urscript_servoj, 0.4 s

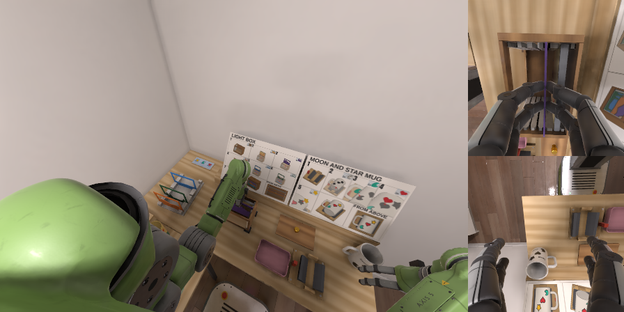R joints 34 -38 86 66 117 151 -7, 364 -385 1044, 0 0 -100, 0 100 0, 126, tips 18 -74 147, 18 74 147, -18 74 147, -18 -74 147. L joints -1 -15 58 61 132 132 -48, 479 195 945, -1 1 -100, 100 0 -1, 0, tips 18 5 146, 18 -8 146, -18 -8 146, -18 5 146. Torso joints 836. Base. Head 26 45. Camera 106 35 1685, 63 31 -71, 43 -90 0
servoj([0.5857, -0.6640, 1.5014, 1.1538, 2.0419, 2.6435, -0.1152]) # right
rq_move(0) # right
set_thumb([0.018, -0.074, 0.147]) # right
set_index([0.018, 0.074, 0.147]) # right
set_middle([-0.018, 0.074, 0.147]) # right
set_ring([-0.018, -0.074, 0.147]) # right
servoj([-0.0094, -0.2656, 1.0055, 1.0704, 2.2956, 2.2996, -0.8356]) # left
rq_move(255) # left
set_thumb([0.018, 0.005, 0.146]) # left
set_index([0.018, -0.008, 0.146]) # left
set_middle([-0.018, -0.008, 0.146]) # left
set_ring([-0.018, 0.005, 0.146]) # left
set_torso([0.836])
set_base([0.000, 0.000, 0.0000])
set_head([0.4491, 0.7883])

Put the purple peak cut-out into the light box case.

servoj([-0.0115, -0.2699, 1.0090, 1.0753, 2.2952, 2.3009, -0.8350]) # left
set_thumb([0.018, 0.004, 0.145]) # left
set_index([0.018, -0.006, 0.145]) # left
set_middle([-0.018, -0.006, 0.145]) # left
set_ring([-0.018, 0.004, 0.145]) # left
set_base([0.000, 0.000, -0.0003])
